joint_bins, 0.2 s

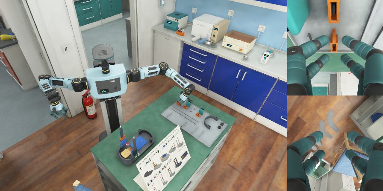R joints 86 117 -65 138 -73 102 128, 252 -400 234, 0 0 -100, 26 97 0, 37, tips 19 -27 132, 19 27 131, -19 27 131, -19 -27 131. L joints 94 106 -111 75 -87 92 -91, 196 644 53, -28 -16 -94, 50 -87 0, 20, tips 19 18 131, 19 -18 131, -19 -18 131, -19 18 131. Torso joints 753. Base. Camera 1357 -38 1314, -72 20 -67, 27 96 -1

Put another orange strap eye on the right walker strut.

128 128 128 128 128 128 128 85 128 128 128 128 128 128 128 128 128 128 128 128 125 123 119 123 134 117 126 45 128 128 128 128 128 128 128 128 128 128 128 128 128 128 128 128
